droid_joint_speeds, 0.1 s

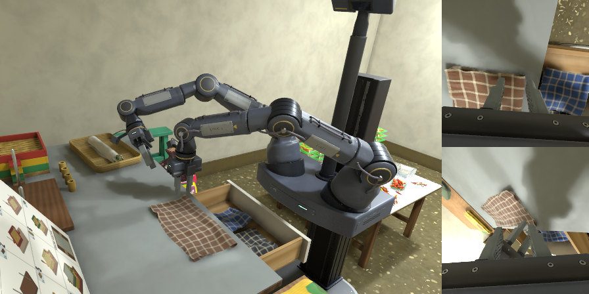R joints 31 56 16 45 14 93 12, 585 -310 894, -4 76 -65, -55 -56 -62, 40. L joints -38 78 10 45 -28 72 -37, 510 -206 819, 3 0 -100, -100 0 -3, 34. Torso joints 444. Base. Camera 997 604 1390, -57 -72 -39, -80 59 7

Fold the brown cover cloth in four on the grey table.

[0.00, 0.00, 0.00, 0.00, 0.00, 0.00, 0.00, 0.64, 0.03, 0.07, -0.02, 0.08, -0.02, -0.15, 0.03, 0.69, 0.000, 0.000, 0.000, 0.00]
